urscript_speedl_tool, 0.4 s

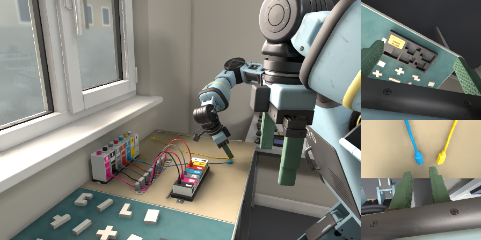R 208 478 1011, 52 85 6, -10 -1 100, 26. L 152 185 381, -1 100 0, -7 0 -100, 110. Base. Camera 526, 0 31 95, 100 -1 0

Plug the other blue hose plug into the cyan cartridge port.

speedl(in_tool([0.050, 0.003, 0.068, 0.00, 0.00, 0.00]), a=5) # right
rq_move(205) # right
speedl(in_tool([0.000, 0.000, 0.000, 0.00, 0.00, 0.00]), a=5) # left
rq_move(0) # left
set_base([0.000, 0.000, 0.000])
